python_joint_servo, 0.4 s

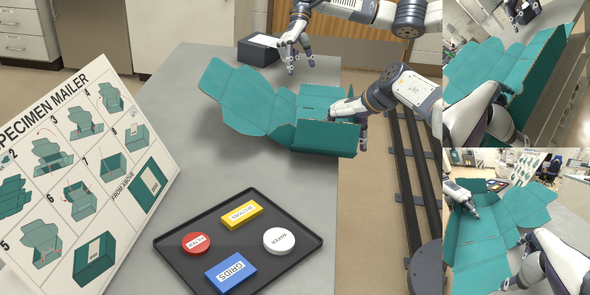R joints 69 21 -38 41 89 -91 -34, 665 -171 851, -39 28 -88, 58 82 0, 53, tips 15 0 126, 15 94 127, 6 43 74, -10 40 66, -21 39 59. L joints 87 44 -103 118 46 -55 63, 522 92 791, 3 -1 -100, -90 44 -3, 71, tips 14 12 123, 15 -105 123, 6 -43 74, -10 -40 66, -21 -39 60. Torso joints 568. Base. Camera 564 1031 1374, 23 -79 -57, -96 -28 0
right.servo_j([1.213, 0.372, -0.669, 0.712, 1.547, -1.595, -0.596])
right.gripper.move(0.053)
right.move_thumb(0.015, 0.000, 0.126)
right.move_index(0.015, 0.094, 0.127)
right.move_middle(0.006, 0.043, 0.074)
right.move_ring(-0.010, 0.040, 0.066)
right.move_little(-0.021, 0.039, 0.059)
left.servo_j([1.524, 0.776, -1.796, 2.053, 0.809, -0.964, 1.098])
left.gripper.move(0.071)
left.move_thumb(0.014, 0.012, 0.123)
left.move_index(0.015, -0.105, 0.123)
left.move_middle(0.006, -0.043, 0.074)
left.move_ring(-0.010, -0.040, 0.066)
left.move_little(-0.021, -0.039, 0.060)
torso.move(0.568)
base.move(0.000, 0.000, 0.000)

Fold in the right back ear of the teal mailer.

right.servo_j([1.219, 0.366, -0.672, 0.697, 1.544, -1.594, -0.602])
right.gripper.move(0.061)
right.move_thumb(0.015, -0.005, 0.124)
right.move_index(0.015, 0.098, 0.126)
right.move_ring(-0.010, 0.040, 0.067)
right.move_little(-0.021, 0.039, 0.060)
left.servo_j([1.525, 0.766, -1.805, 2.035, 0.842, -0.965, 1.077])
left.gripper.move(0.056)
left.move_thumb(0.015, 0.012, 0.123)
left.move_index(0.017, -0.092, 0.127)
